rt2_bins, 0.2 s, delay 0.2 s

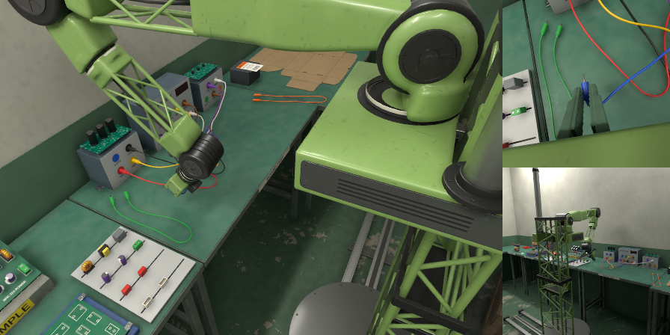R 622 85 72, 59 -4 -81, -7 -100 0, 12. Base. Camera 38 598 790, 39 -65 -65, -88 -47 -5

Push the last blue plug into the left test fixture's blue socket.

0 162 125 136 128 128 128 255 128 128 128
